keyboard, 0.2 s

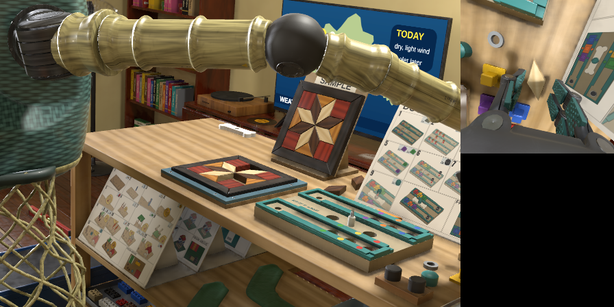R 577 524 1269, 0 100 0, 77 0 64, 54. Base. Camera 1486, 2 28 96, 100 -7 0

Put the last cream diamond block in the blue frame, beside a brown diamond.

> f5
